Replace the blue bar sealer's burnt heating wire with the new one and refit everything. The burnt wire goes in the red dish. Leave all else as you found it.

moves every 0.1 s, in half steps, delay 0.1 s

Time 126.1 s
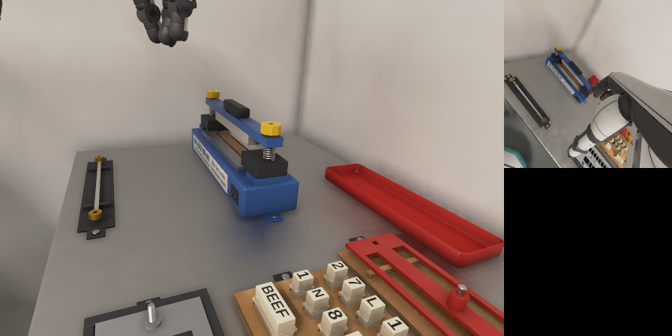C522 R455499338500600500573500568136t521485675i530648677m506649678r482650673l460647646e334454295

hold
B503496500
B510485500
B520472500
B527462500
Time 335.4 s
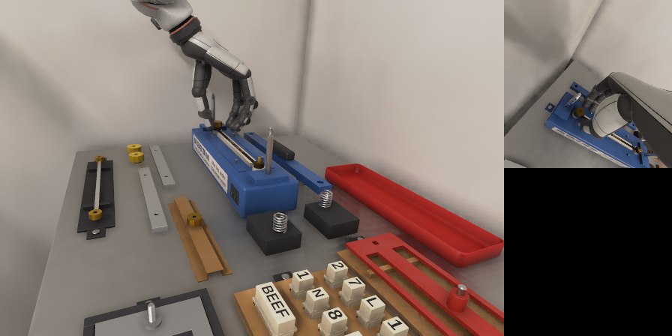C522 R481546430500600500592500539028t521541677i530591678m506591678r482592673l461595655e402477322

hold
R484500482t500501500r500499500l500499500
R466502476i500499500m500499500
R456498520
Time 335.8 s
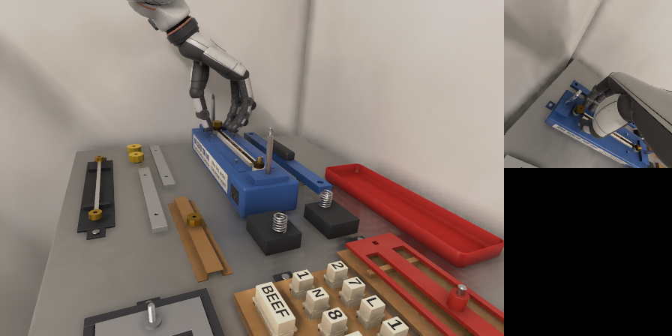C522 R479546428500600500592500539028t521542677i530591678m506591678r482591673l461594655e401477321

R463498569
R501502572i500489498
R542502538
R559500476i500499500m500496499
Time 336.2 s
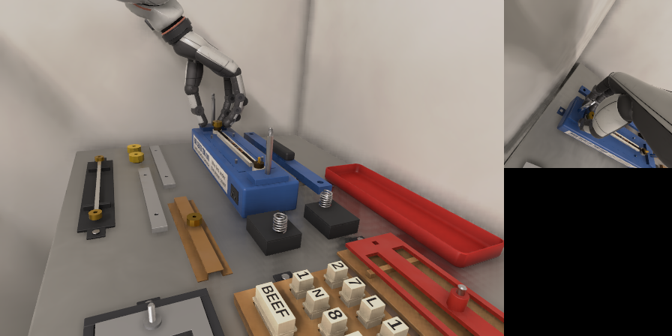C522 R477546439500600499592500539029t521540677i530589678m506592678r482591673l461594655e402479327

R547502430t501505499i500501500m500499500
R498500425
R456498455t494510498i500501500
R440498518t499503499
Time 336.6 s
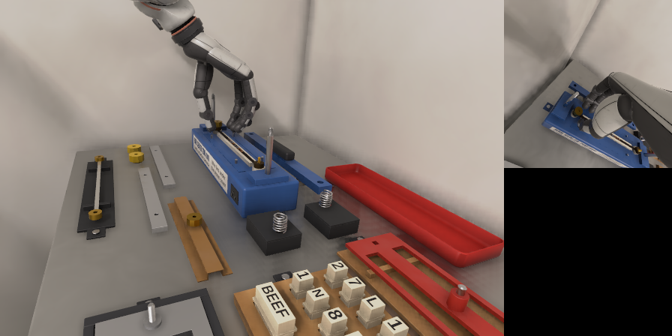C522 R480546428499600500592500539026t522542677i530589678m506590678r482591673l461594655e402477322

R457498568t500501500
R499502572t501499500i501491498
R542502540i500493499
R559500478i500499500
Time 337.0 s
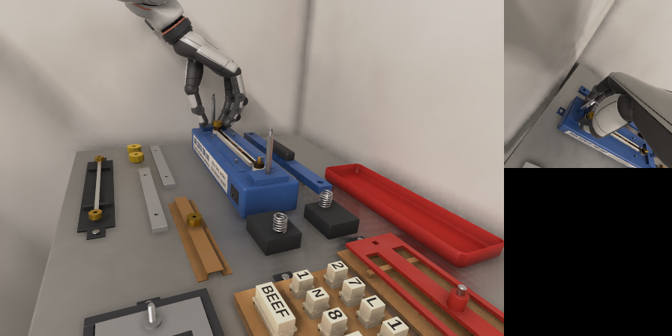C522 R477546438500600499592500539028t521541677i530590678m506591678r482591673l461594655e402479327

R545500430
R500500424
R459498452t492509499
R440498520t498503500
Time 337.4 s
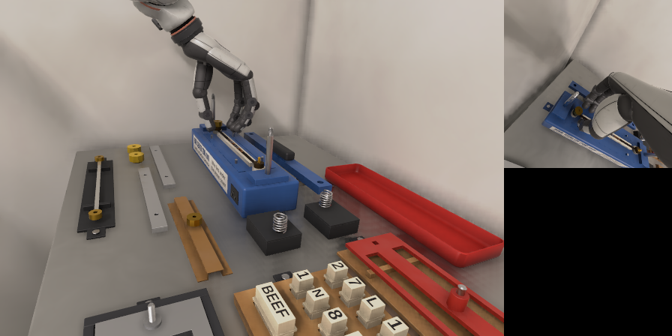C522 R480546428500600500592500539027t522542677i530590678m506590678r482591673l461594655e402477321

R457498570t500501500
R498502574
R542502538i500494499
R559500476t500499500i500499500
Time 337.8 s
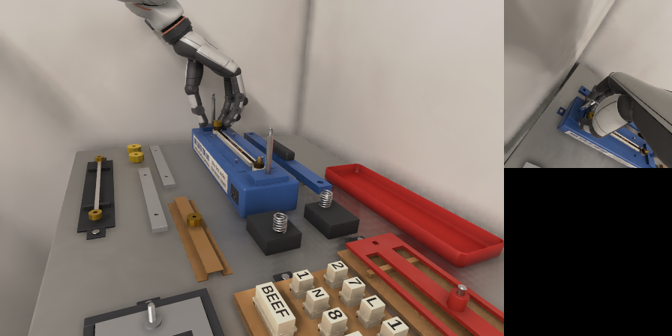C522 R477546439500600499592500539029t521541677i530590678m506591678r482591673l461594655e402479327

R545500430
R500500426t494503499
R459498452t493509498
R440498518t499503500
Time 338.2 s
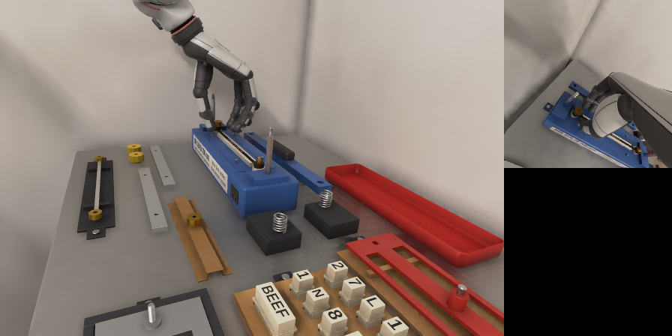C522 R481546428500600500592500539027t521542677i530590678m506590678r482591673l461594655e402477322

R455498570
R498502574t501500500
R542502540i500493498
R561500478i500499500m500496499
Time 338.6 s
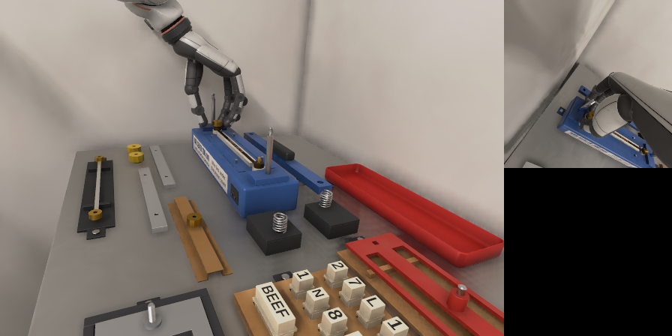C522 R477546438500600499592500539028t521541677i530590678m506591678r482591673l461594655e401479327

R545500430
R498498423i500501500
R459496452t492509498m500501500
R440498520t498502500
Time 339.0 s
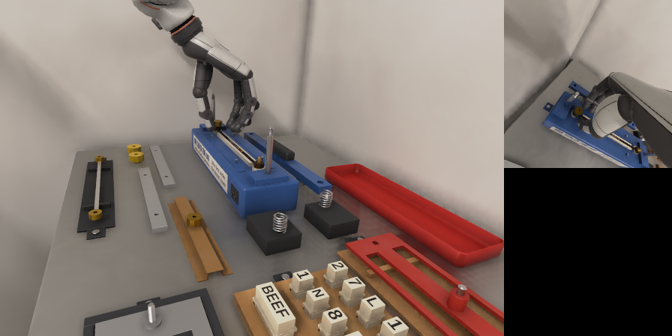C522 R480546428500600500592500539026t522542677i530589678m506590678r482591673l461594655e402477321

R457500570t500501500
R499502572t501500500i500491498
R540500544i500494499m501495499
R541498516t500499500i500499500m500496499
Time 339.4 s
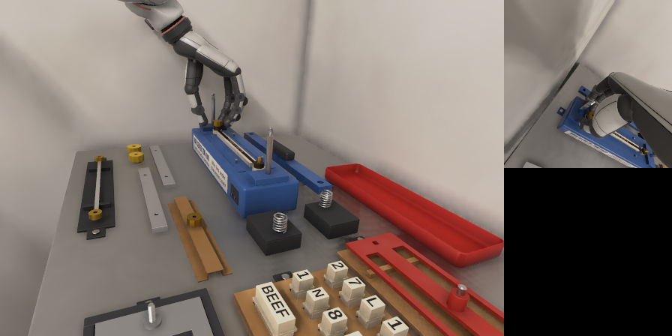C522 R477546439500600499592500539026t521543676i530590678m506592678r482591673l461594655e402479327

R518498502
Ri500501500
hold
hold
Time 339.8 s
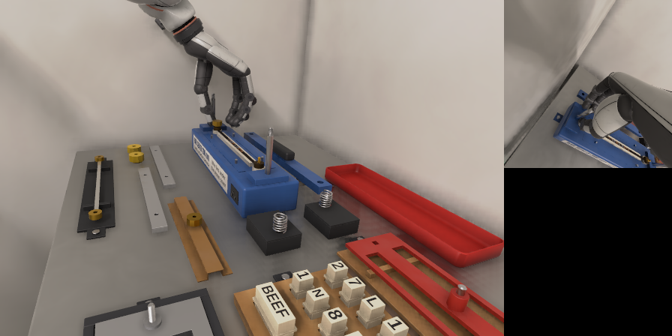C522 R480546440500600500592500539026t521543677i530590678m505590678r482591673l461594655e404481330

hold
hold
R502498496
hold
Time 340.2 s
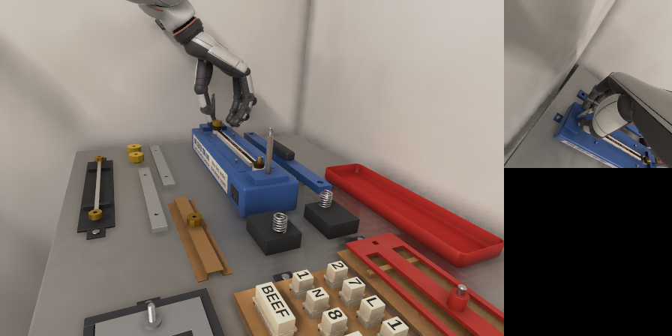C522 R481546440500600500592500539026t521542677i530590678m505590678r482591673l461594655e404481330

Rt500501500
hold
hold
R518498458
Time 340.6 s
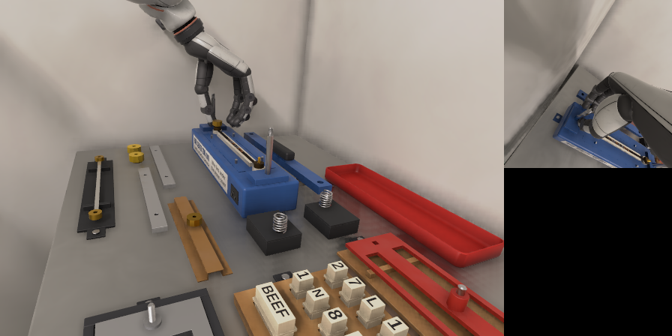C522 R481546440500600500592500539027t522542677i530590678m505590678r482591673l461594655e405481330

R528498422
R498498421
R459496452t491511498
R438496518t498503499
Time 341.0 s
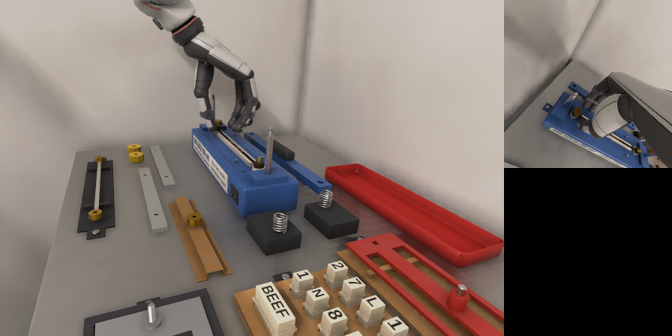C522 R481546428500600501592500539027t522542677i530590678m505590678r482591673l461594655e402477321

R455498570
R499502572t501499500i500492499m500501500
R542502538i500494499m501497499
R559500478i500499500m501497499
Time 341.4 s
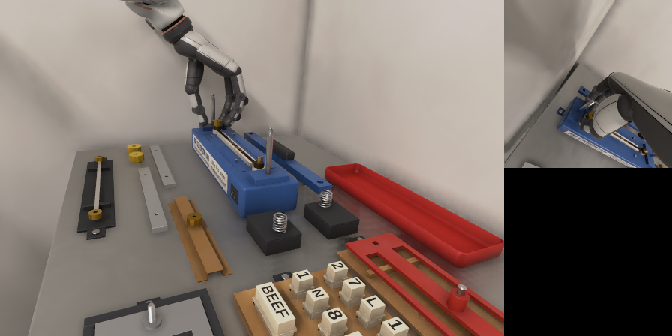C522 R477545438500600499592500539026t521543676i530590678m505591678r482591673l461594655e402479327

R543498430m500499500
R498496423t493503499
R459496450t491509498
R440498520
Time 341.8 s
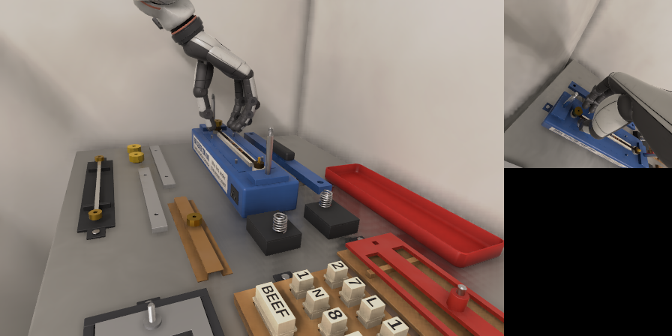C522 R481545428500600500592500539027t522542677i530590678m506590678r482591673l461594655e402477322

R457500570t500501500
R499502572i501492498
R542500538i500494498
R559500476i500499500
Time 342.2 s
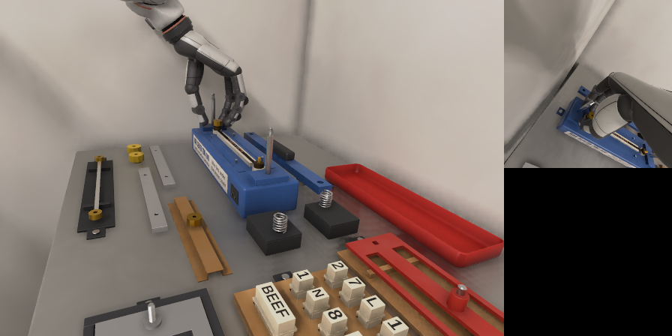C522 R477545439500600499592500539026t521543676i530590678m505591678r482591673l461594655e402479327

R543498430
R498496423
R459496452t491509498
R440496518t498503500
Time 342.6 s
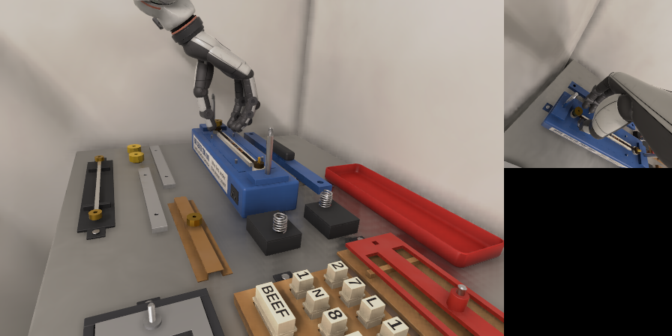C522 R481545428500600500592500539027t522542677i530590678m505590678r482591673l461594655e402477322

R457498570t500501500
R498502574t501500500
R542502538i500494499
R559500476i500499500
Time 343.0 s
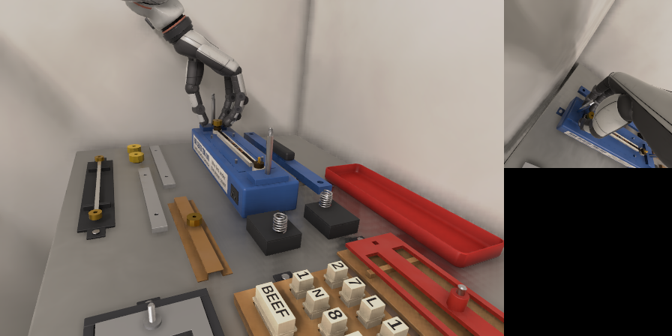C522 R477545439500600499592500539026t521543676i530590678m505591678r482591673l461594655e402479327

R543498430
R498494423i500501500
R458496454t492510498
R438498518t498503500
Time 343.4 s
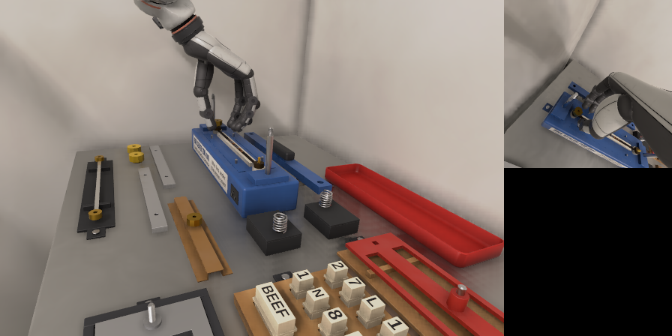C522 R481545428500600500592500539027t522542677i530590678m505590678r482591673l461594655e402477322

R457498568
R499502572t501499500i500492498
R545502537i500494499
R559498476i500499500
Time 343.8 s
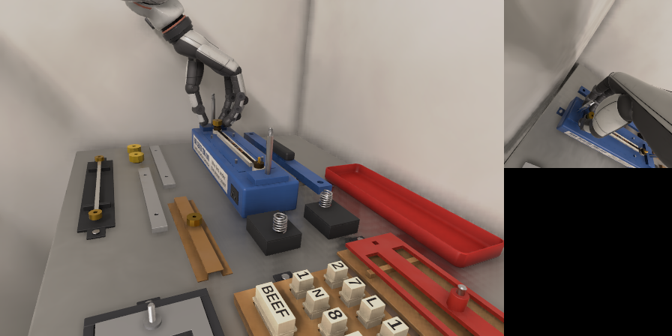C522 R477545439500600499592500539026t521543677i530590678m505591678r482591673l461594655e402479327

R545496432
R510494443t494504500
R480494482t494511498
R464498514t499503500
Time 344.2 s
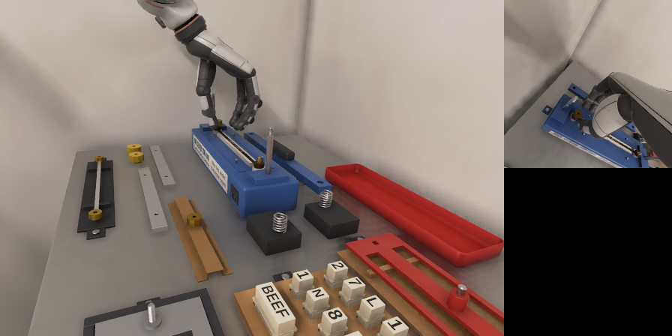C522 R482545430500600500592500539027t521542677i530590678m505590678r482591673l461594655e403478323

R476498522
R488498515t501499500
hold
hold
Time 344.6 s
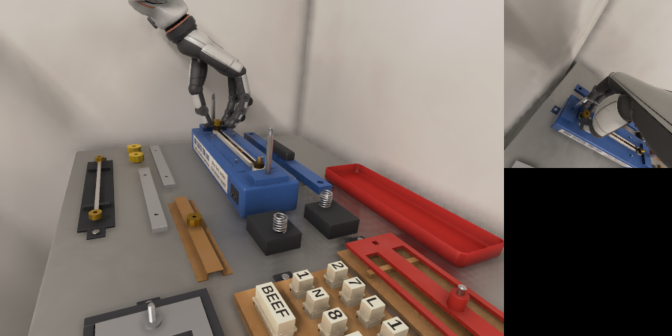C522 R478545434500600500592500539025t521543677i530590678m505590678r482591673l461594655e402478324

hold
hold
hold
hold
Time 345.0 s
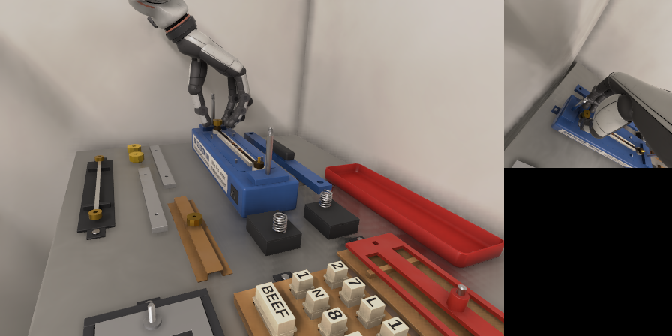C522 R478545434500600500592500539026t521543677i530590678m505590678r482591673l461594655e402478324

hold
hold
R498498498
hold
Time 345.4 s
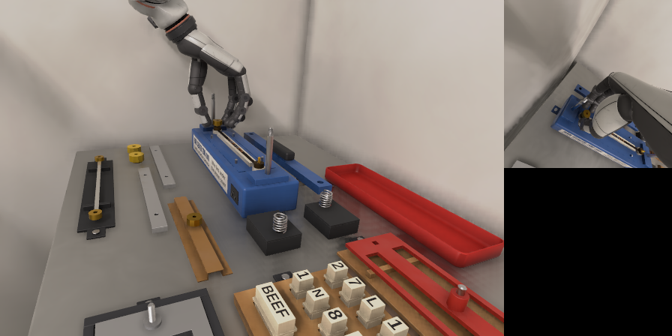C522 R478545434500600500592500539026t521543677i530590678m505590678r482591673l461594655e402478324

hold
R498498496
hold
Rt500503500i500497500m500497500r500496500l500497500
